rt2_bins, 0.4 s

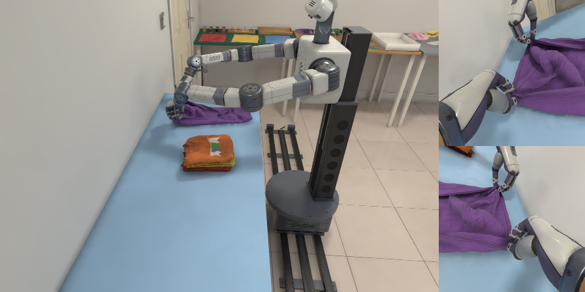R 718 -148 47, -2 7 -100, 65 76 3, 0, tips 16 43 122, 20 58 125, 4 56 124, -12 54 122, -28 56 109. L 737 62 44, -3 -7 -100, -59 81 -4, 0, tips 17 -42 122, 21 -58 125, 4 -56 125, -13 -52 122, -27 -54 109. Base. Camera 552 1505 816, -2 -84 -55, -100 1 1

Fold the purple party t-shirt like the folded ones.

0 128 121 129 125 132 128 255 128 128 128 128 128 128 128 128 128 128 128 128 128 128 128 129 135 129 132 132 127 255 128 128 128 128 128 128 128 128 128 128 128 128 128 128 128 128 128 128
